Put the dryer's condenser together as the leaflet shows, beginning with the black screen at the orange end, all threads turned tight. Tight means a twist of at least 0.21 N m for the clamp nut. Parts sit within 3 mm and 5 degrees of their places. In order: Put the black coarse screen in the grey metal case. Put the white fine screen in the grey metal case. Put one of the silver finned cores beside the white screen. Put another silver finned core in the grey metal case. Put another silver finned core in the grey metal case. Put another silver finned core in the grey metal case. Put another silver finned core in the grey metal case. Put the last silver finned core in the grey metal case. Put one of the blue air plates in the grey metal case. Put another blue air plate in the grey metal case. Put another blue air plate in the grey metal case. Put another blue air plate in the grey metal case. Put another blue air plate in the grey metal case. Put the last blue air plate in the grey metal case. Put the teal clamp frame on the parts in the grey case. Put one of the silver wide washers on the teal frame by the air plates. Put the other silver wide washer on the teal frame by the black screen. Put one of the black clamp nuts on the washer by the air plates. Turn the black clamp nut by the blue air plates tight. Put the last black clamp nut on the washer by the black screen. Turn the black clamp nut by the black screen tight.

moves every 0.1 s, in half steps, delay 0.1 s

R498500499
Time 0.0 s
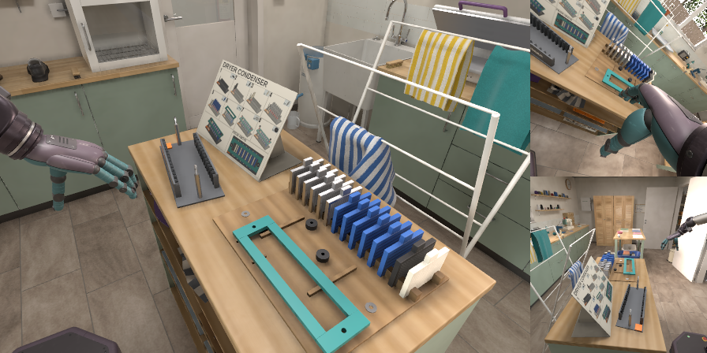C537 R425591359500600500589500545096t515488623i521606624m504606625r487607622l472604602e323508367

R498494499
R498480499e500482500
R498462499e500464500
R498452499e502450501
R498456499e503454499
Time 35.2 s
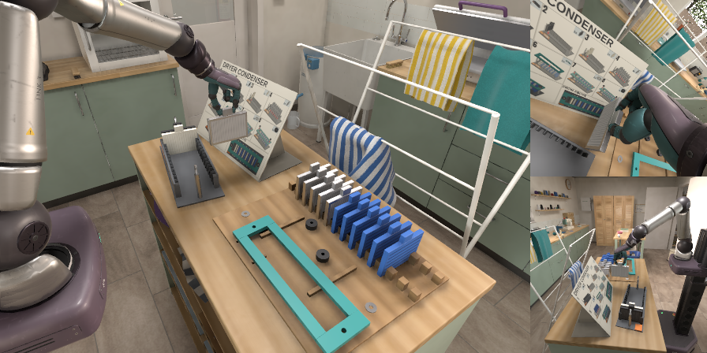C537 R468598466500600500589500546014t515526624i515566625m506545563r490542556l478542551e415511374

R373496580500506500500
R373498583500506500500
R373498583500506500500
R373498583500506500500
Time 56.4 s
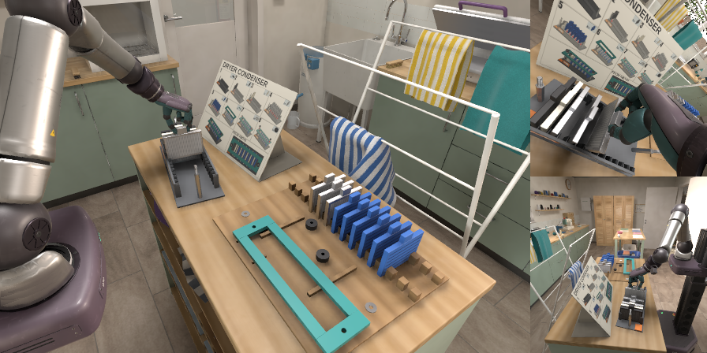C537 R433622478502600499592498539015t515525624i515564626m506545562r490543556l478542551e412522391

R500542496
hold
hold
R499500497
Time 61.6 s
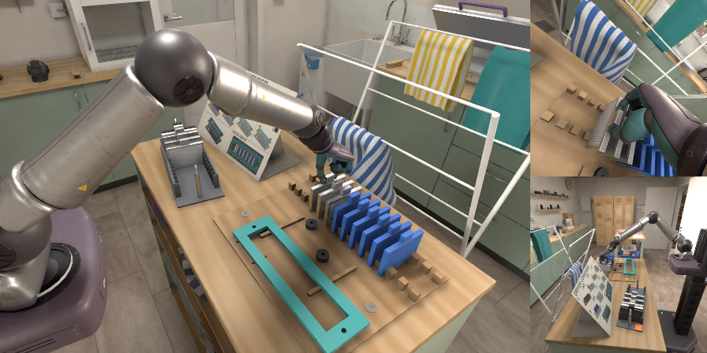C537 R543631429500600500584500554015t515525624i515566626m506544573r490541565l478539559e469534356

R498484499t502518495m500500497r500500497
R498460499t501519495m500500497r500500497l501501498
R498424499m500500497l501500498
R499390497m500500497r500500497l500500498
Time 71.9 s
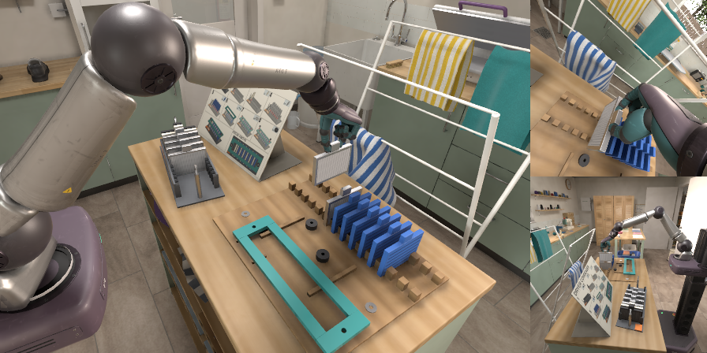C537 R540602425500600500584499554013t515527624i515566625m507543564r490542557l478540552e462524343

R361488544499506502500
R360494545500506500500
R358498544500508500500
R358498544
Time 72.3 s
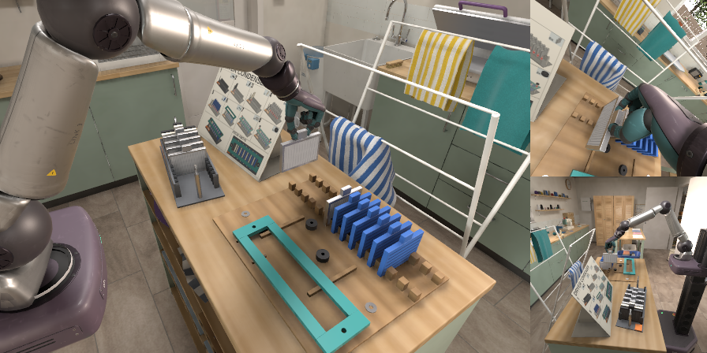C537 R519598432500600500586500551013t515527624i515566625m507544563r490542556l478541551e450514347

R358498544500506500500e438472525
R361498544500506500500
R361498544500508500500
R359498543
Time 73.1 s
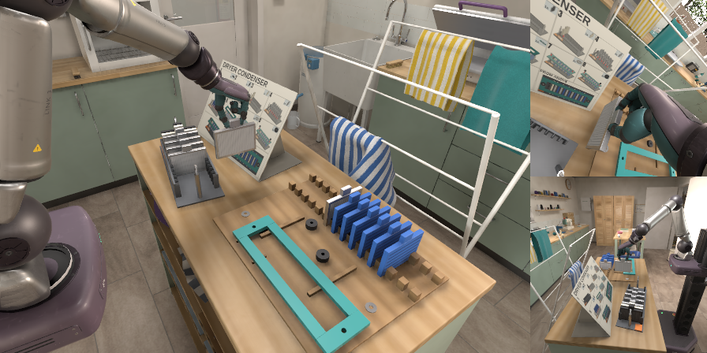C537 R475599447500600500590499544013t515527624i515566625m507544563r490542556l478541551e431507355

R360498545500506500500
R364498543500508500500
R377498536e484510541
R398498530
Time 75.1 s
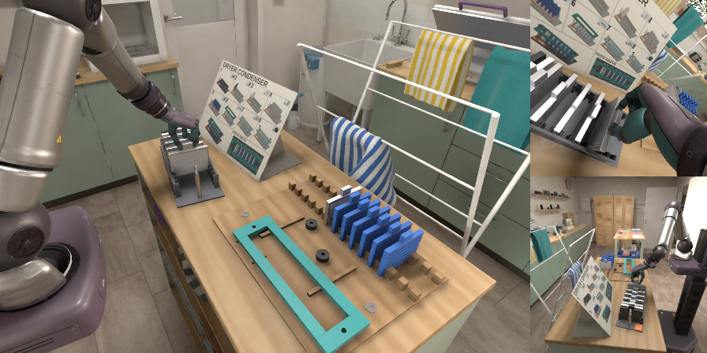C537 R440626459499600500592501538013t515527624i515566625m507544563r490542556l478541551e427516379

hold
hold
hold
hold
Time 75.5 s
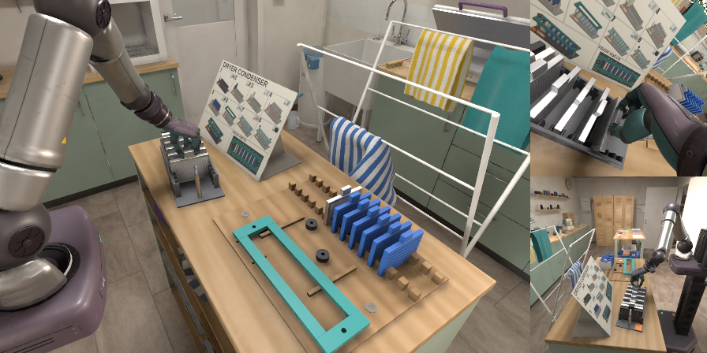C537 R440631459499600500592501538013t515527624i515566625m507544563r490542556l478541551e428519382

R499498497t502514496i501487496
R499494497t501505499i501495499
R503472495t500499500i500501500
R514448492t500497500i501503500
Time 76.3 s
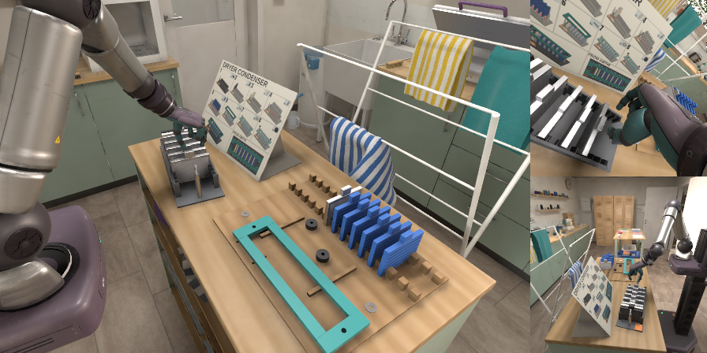C537 R447621456499600500592501539026t515518624i515575625m507543566r490542558l478541552e428515375

R632484445500494500500m499500506r500499503l500499503
R635492443500494500500r500500502l500500502e539494451
R638496442501494498500e543498455
R638498442501494498500r500500502l501500502
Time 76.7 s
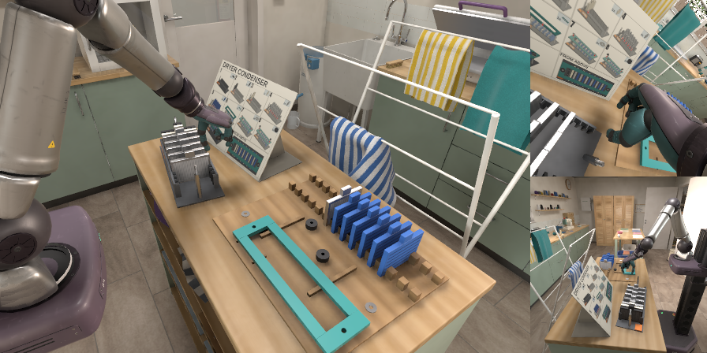C537 R467618448499600500591501542029t515516624i515577625m506543573r490541563l478539557e433512366

R638498442501492498500m500500501r500500502
R635500443l500500502
R636502441500494500500r500500502
R636504441500494500500l500500501
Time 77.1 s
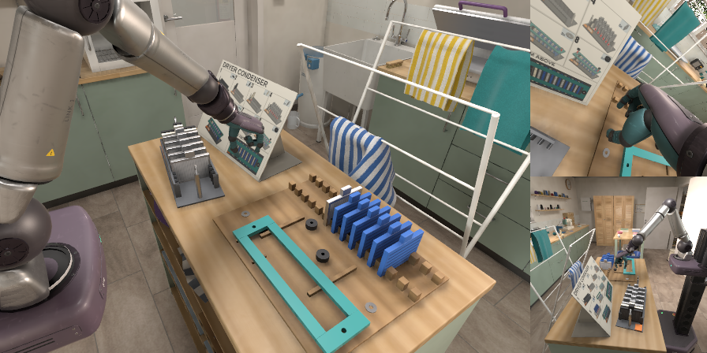C537 R489618440499600500589501545029t515516624i515577625m506543574r490541565l479539559e440512360

R638502442501494498500
R638502442501494498500e574534454
R638502442501494498500e578540450
R638504442501494498500
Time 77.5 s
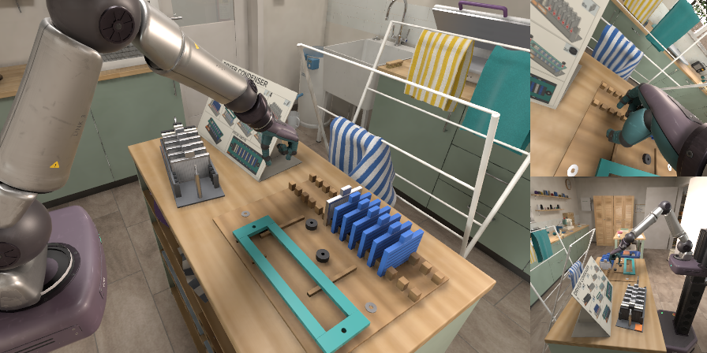C537 R510619432500600500588501548029t515516624i515577625m506543574r490541566l479539559e449516354

R638504442503494499500
R637504444503494499500
R638506442500494500500
R633510444500494500500
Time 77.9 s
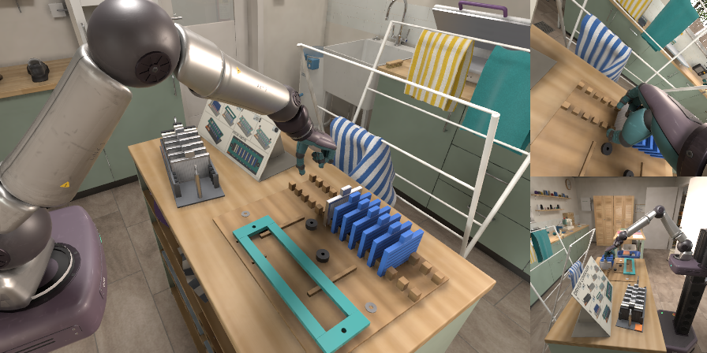C537 R532620423500600500586500551029t515516624i515577625m506543574r490541566l479539559e462523346

R610524451500494500500
R582534464
R547532478
R523520488
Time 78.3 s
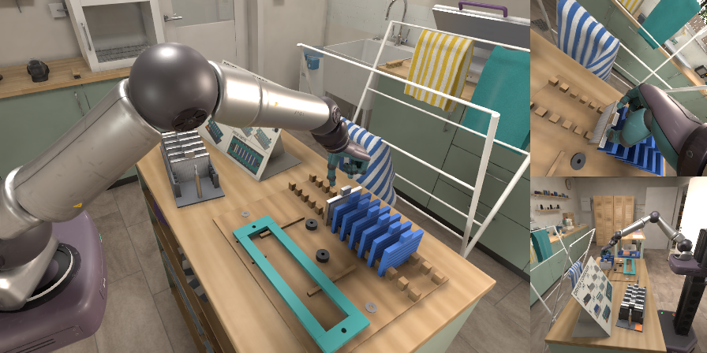C537 R549624416499600500584501554029t515516624i515577625m506543574r490541566l479539559e473534339

hold
R502500497501500498500
hold
R498498499
R498500499t500505500i500496500
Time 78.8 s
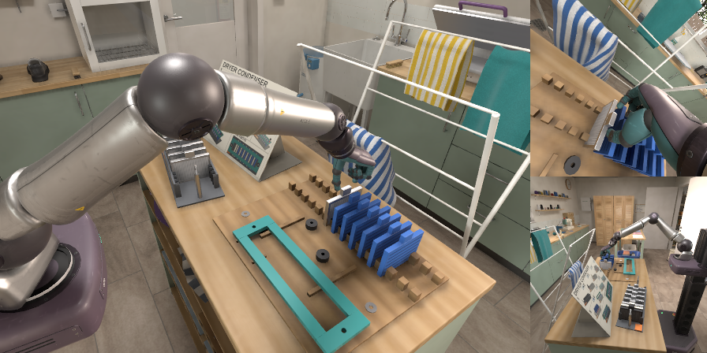C537 R551626415500600500584500554029t515516624i515577625m506543574r490541566l479539559e475537339

R497510501
R498520499t500505500i500495500
R498530499t500504500i499496500
R498532499t500504500i499496500
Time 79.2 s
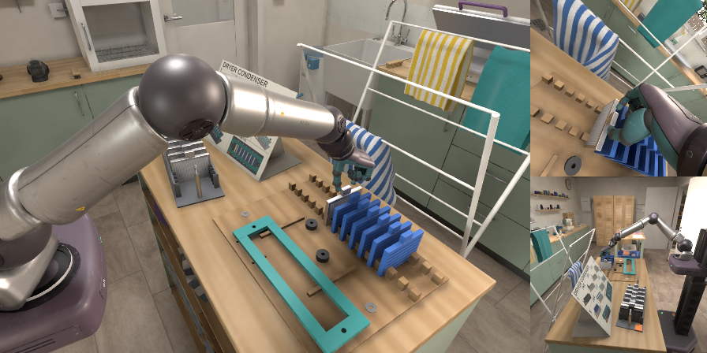C537 R551628416500600500584500554021t515521624i515573625m506543574r490541566l479539559e475537339

R498524499t500504500i500495500
Rt500504500i500495500
Rt500504500i500495500
Rt500499500i500497500
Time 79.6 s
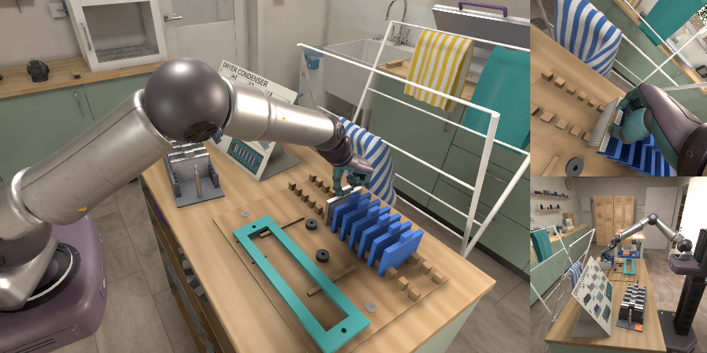C537 R551631416500600500584500554015t515525625i515568626m506543574r490541566l479539559e476539340

Rt501507498i501493498m500501499r500500499
Rt501514496i502487496m500500497r500500497l500500497
R498496499t502519494i503482494m500500497l501500497
R498472499t501518495m500500497r499500497e500498488
R498444499t501518495m500500497r499500497l501501498
R499406497m500500497l500500498
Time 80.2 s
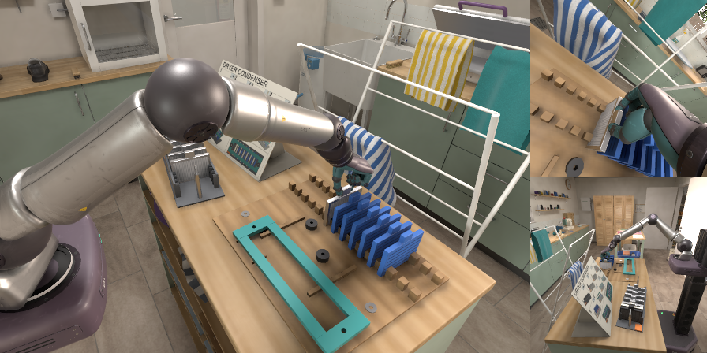C537 R551631416500600500584500554013t515527624i516566625m506543571r490541563l479539557e476539340

R497378498m500500497r500500497l500500498
R485362503m500500497l500500498
R468362507t502518495m500500497r500501497l500501498
R435386518500502500500e447440496
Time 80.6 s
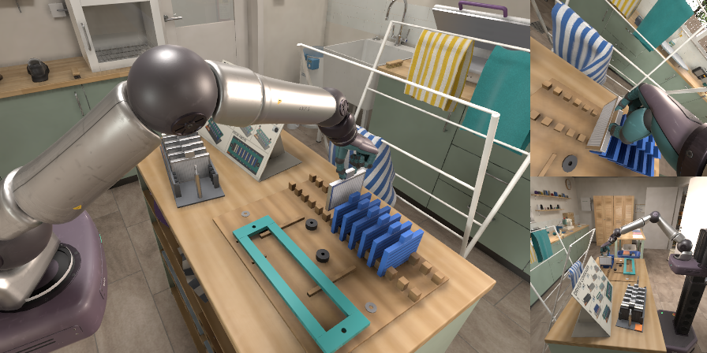C537 R551615416500600500584500554013t515527624i516566625m506544567r490540559l479540554e472533337

R404414529500504500500m500501497r500501498l500501498
R379448535
R366472539500506500500
R360488541499506502500m500501499r500501499l500501499
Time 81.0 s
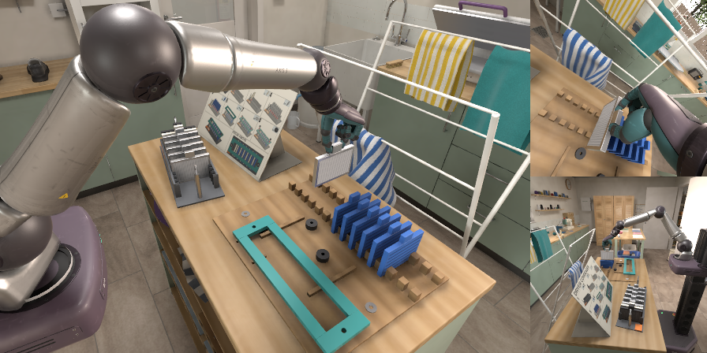C537 R539600420500600500585499552013t515527624i516566625m506544563r490542557l478541552e462523337

R359496543499508502500
R359498543e427454528
R358498540500506500500e430460527
R358498540500506500500
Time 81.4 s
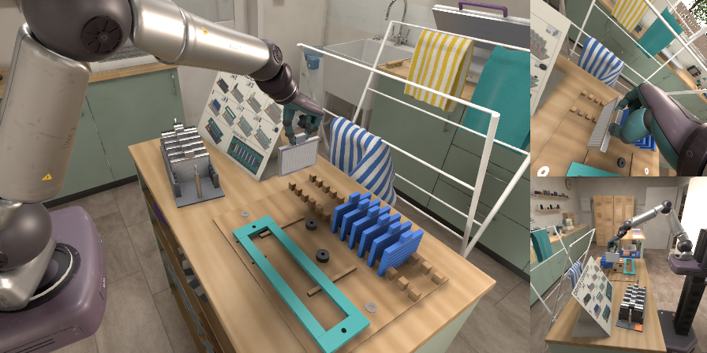C537 R517598427500600500587500549014t515527624i516566625m506545562r490542556l478542551e450513341

R358498540500506500500
R357498542500508500500
R358498540
R357498542500506500500
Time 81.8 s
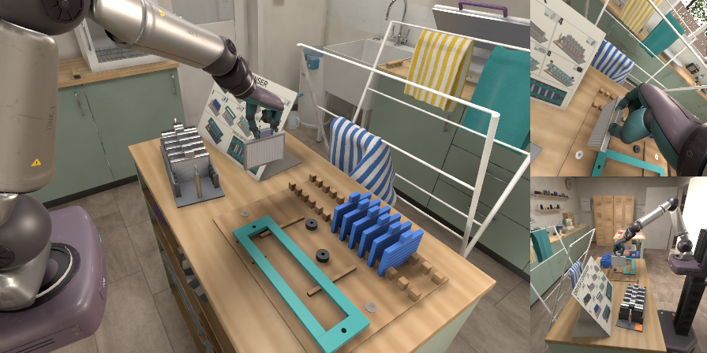C537 R495598434500600500589500546014t515527624i516566625m506545562r490542556l478542551e439508345

R360498541500506500500
R360498541500506500500
R360498541500506500500e474498529
R358496540500506500500t503518495r500501500
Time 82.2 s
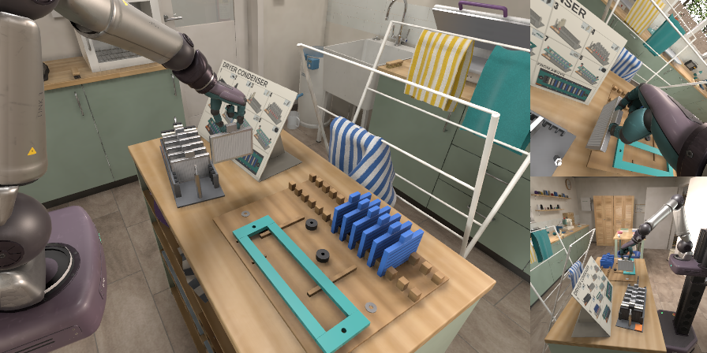C537 R473599441500600500590500543014t515527624i516566625m506545562r490542556l478542551e431506349

R361496539500506500500
R375498535499506502500
R397498529
R433498517500504500500
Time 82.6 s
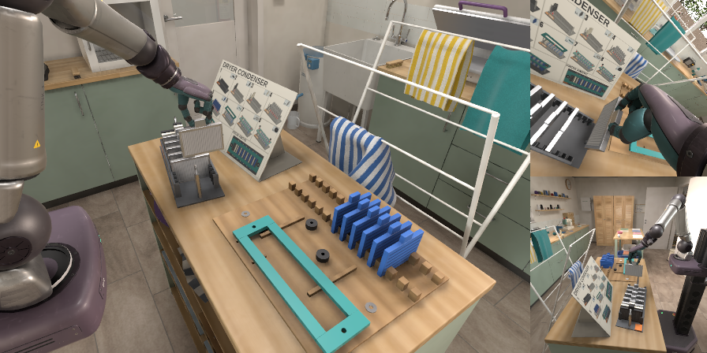C537 R452598447501600500592499540014t516527624i516566625m506545562r490543556l478542551e427506354

R464498507500502500500
hold
hold
hold
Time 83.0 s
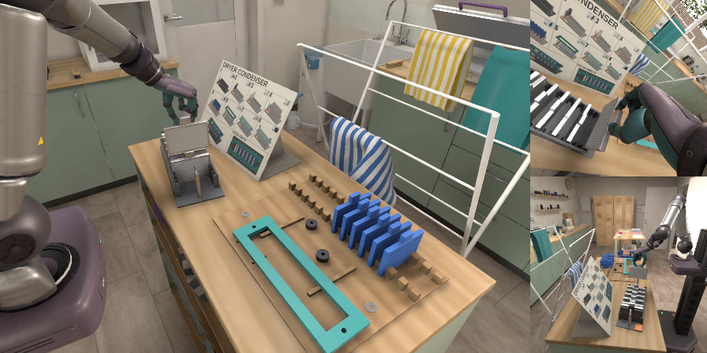C537 R444598450500600500592500539014t516527624i516566625m506545562r490543556l478542551e426506358

hold
R500520496
R503546495498498499500
R503582495
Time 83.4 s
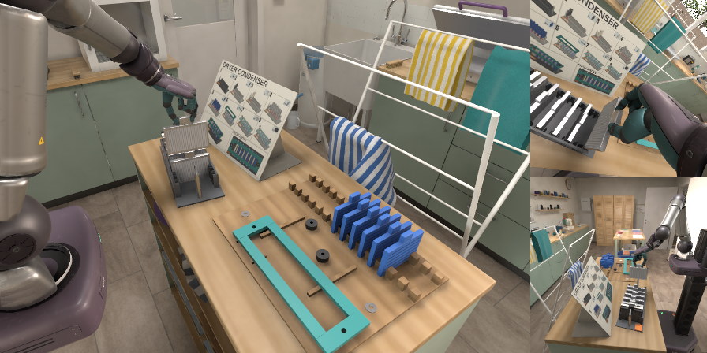C537 R444599450500600500592500539014t516527624i516566625m506545562r490543556l478542551e426506358

R502604497
R500602496e529532555
R499586497
R497576496
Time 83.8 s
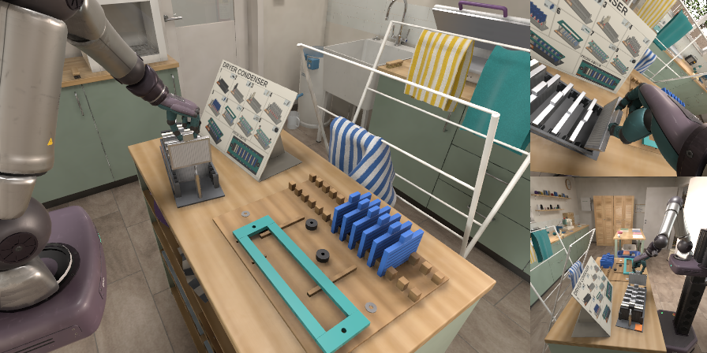C537 R444613450501600499592500539014t516527624i516566625m506545562r490543556l478542551e430510365

R497576496
R497574496
R499564497
R500542496
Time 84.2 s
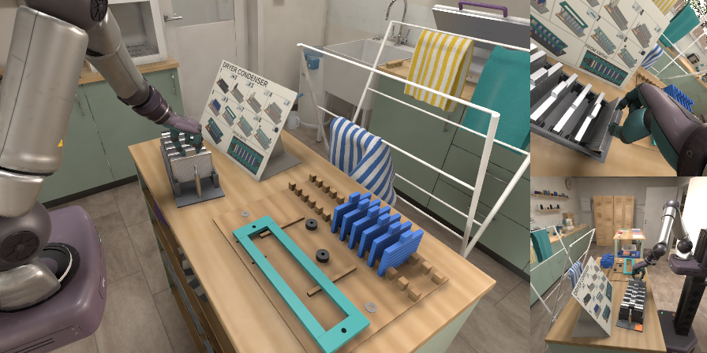C537 R444626450500600499592500540014t516527624i516566625m506545562r490543556l478542551e433515372

hold
hold
hold
R499500497
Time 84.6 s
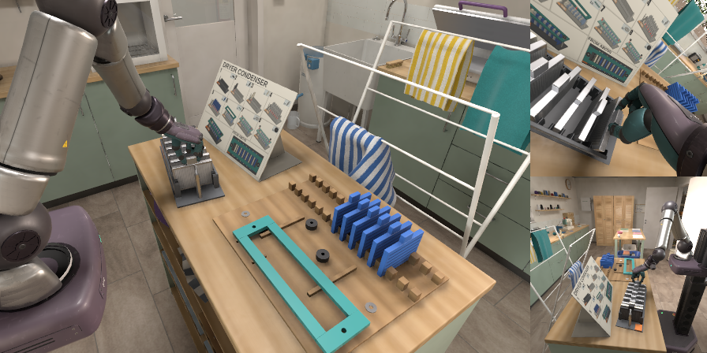C537 R444631450501600499592500540014t516527624i516566625m506545562r490543556l478542551e433517375

hold
Rt501513497i501487497
Rt500505499i500496499
R499492497t500499500i500501500
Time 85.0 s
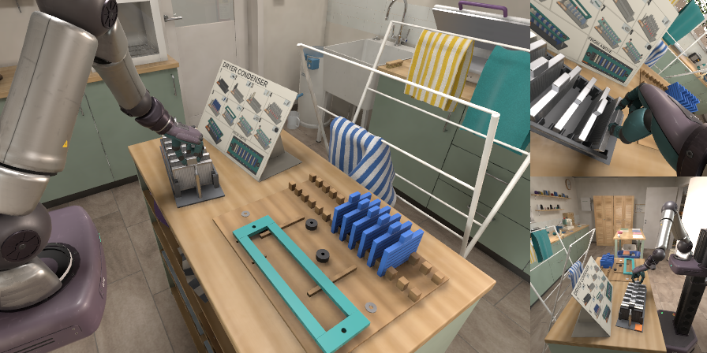C537 R444631450501600499592500540014t516527624i516567625m506545562r490543556l478542551e433517375

R505472496t500497500i501503500
R514448492t500495500i501504500
R542430482t500490500i500509500m500499505r500498503l501498504
R572426469500498500500t499491500i499507500m500498507r500499503l500499503e506466428
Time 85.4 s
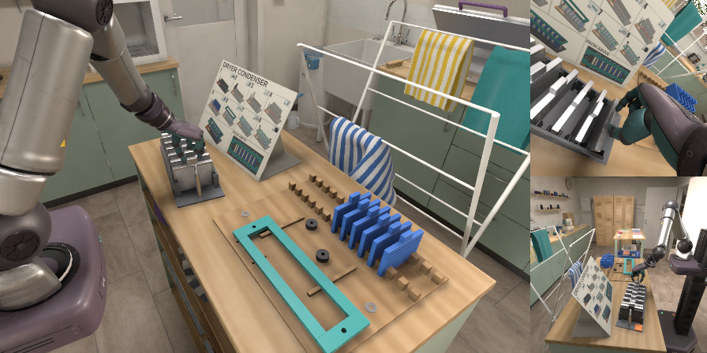C537 R445627449501600499592500539021t516522624i516571625m506545563r490543556l478542551e433515373

R603442459500496500500t499495500m500498507r500498506l501498506
R621464451500494500500m500500506r500499504l500499503
R632484448502494501500t500501500m500500505l500500503
R635492447502494501500r500500502l500500502
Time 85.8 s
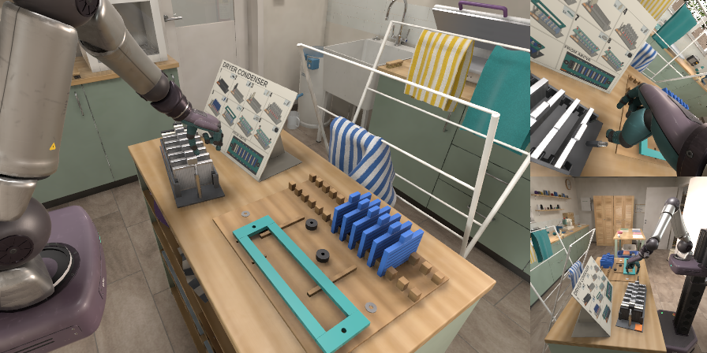C537 R461619444500600499591500541029t515515624i515577625m506543572r490541562l478539557e434511362

R638496447502494501500
R638498447501494498500r500500502
R639500445501494498500r500500502l501500501e547512462
R637502444501494498500e554518461
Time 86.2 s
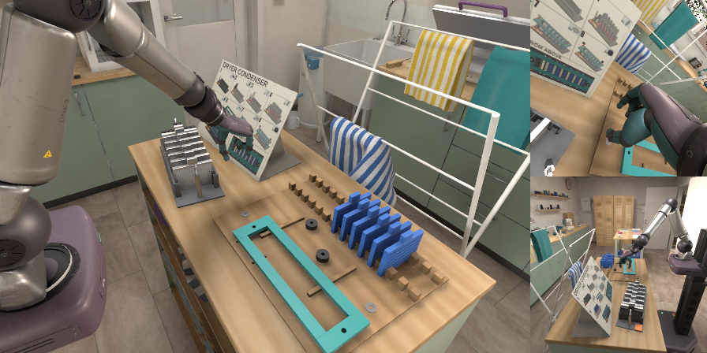C537 R482618436500600499590500544029t515516624i515577625m506543574r490541564l478539558e439510356

R637502444
R637502444500494500500
R638502447500494500500
R638502447502494501500
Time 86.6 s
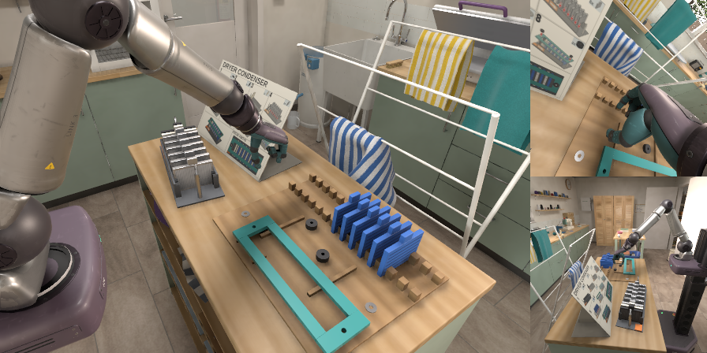C537 R504619428500600499588500547029t515516624i515577625m506543574r490541566l479539559e448514350

R638502447503494499500
R639502445503494499500e577556445
R639502445501494498500e580564444
R639504445
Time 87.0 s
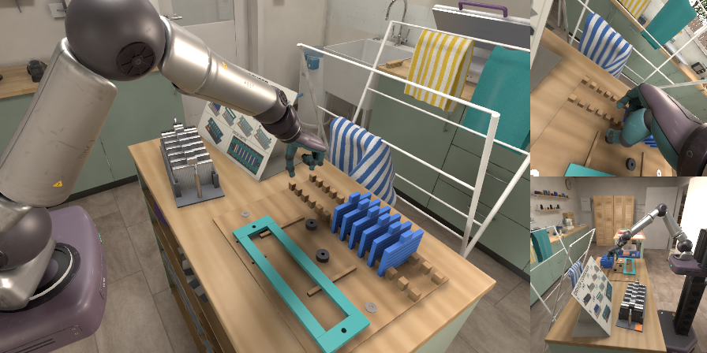C537 R526619420500600500586500550029t515516624i515577625m506543574r490541566l479539559e459520342

R639506445501494498500
R632510448
R610524456502496501500
R581536465
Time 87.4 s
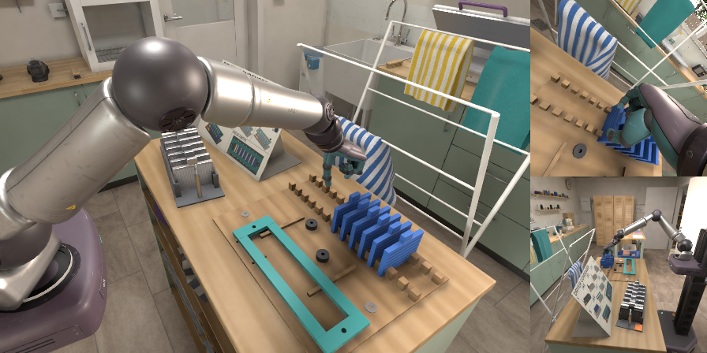C537 R547621412500600500585500553029t515516624i515577625m506543574r490541566l479539559e471532334

R547532478500498500500
R522518489
hold
hold
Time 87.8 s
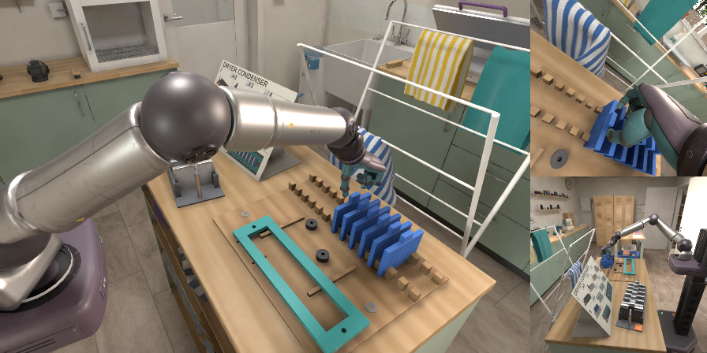C537 R555625409499600500584501554029t515516624i515577625m506543574r490541566l479539559e477540332

hold
R498500499
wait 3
R497500501
hold
hold
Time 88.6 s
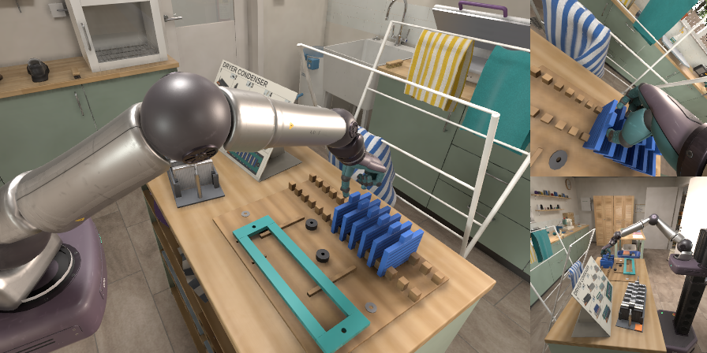C537 R556626409500600500584500554029t515516624i515577625m506543574r490541566l479539559e477540332

R498498499
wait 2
R499508497t500505500i500495500
R499520497
R499530497t500505500i500495500
R498534499t500504500i500495500
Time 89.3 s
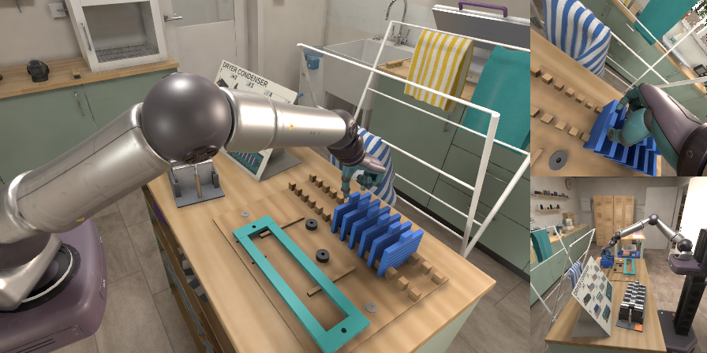C537 R556627409500600500584500554023t515520624i515573625m506543574r490541566l479539559e477541332

R498524499t500504500i500495500
R497514498t500504500i500495500
Rt500504500i500495500
Rt500504500i499500500
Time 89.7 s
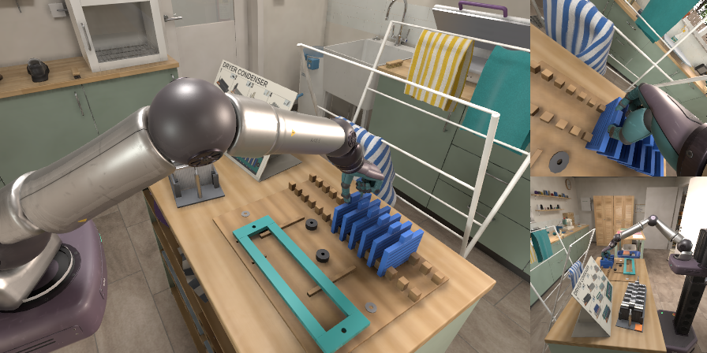C537 R556631409500600500584500554016t515524624i515568626m506543574r490541566l479539559e478542333

Rt500505499i500494499
Rt501512497i502487496m500500497r500500497l500500498
Rt501517495i503480494
Ri503482494m500500497r500500497l501500497
R499484497t501518495i502481494m500500497r500500497e500502491
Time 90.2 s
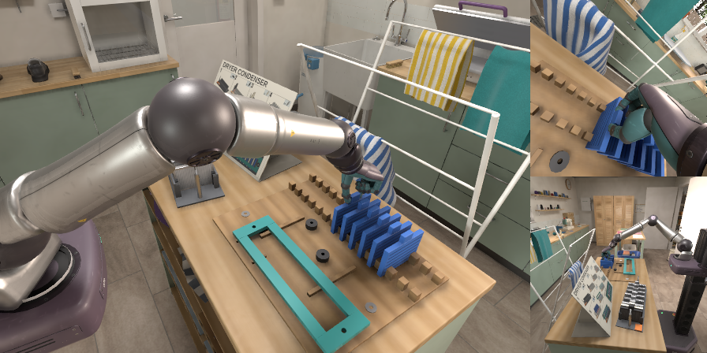C537 R556631409500600500584500554013t515526624i515566625m506543572r490541563l479540558e478542333

R499456497m500500497l501500498
R501420498m500500497r500500497l500500498
R498386499
R490366506m500500497r499500497l500500498
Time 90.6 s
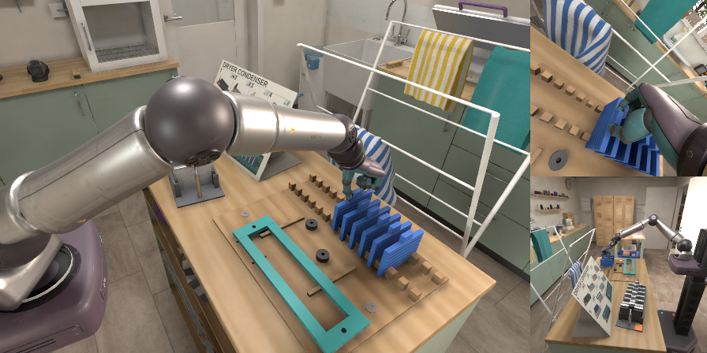C537 R556627409500600500584500554013t515526624i515566625m506543568r491541560l479540555e477541332

R477358512e465452492
R452374528m500500497r500501498l500501498e458446502
R421404547500502500500e451442514
R395438565500504500500e445438529
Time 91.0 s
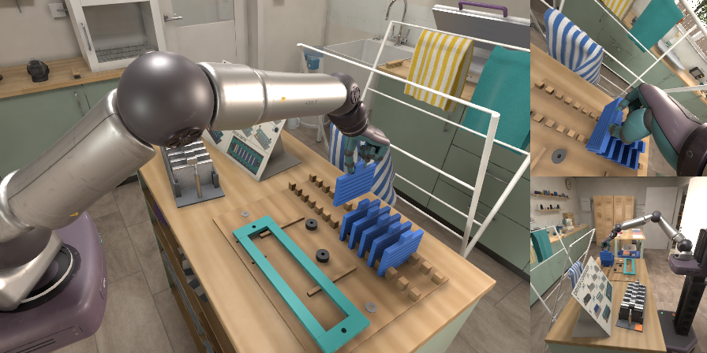C537 R553606410500600500584500554013t515526624i515566625m506543565r490541558l479540553e472533330

R380466575m500501499r499501499l500501499e444440539
R374484578500504500500e445446545
R371494579500504500500e445452549
R369498578500506500500e446458552
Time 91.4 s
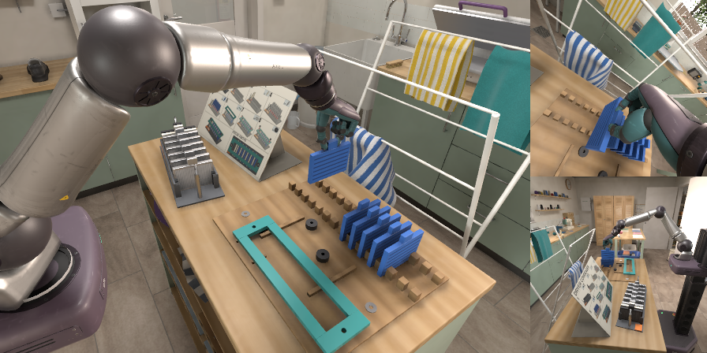C537 R536598421500600500585500552013t515526624i515566625m506544563r490542556l478541551e463523335

R369498578
R369498578500506500500
R371498579
R371498579500504500500
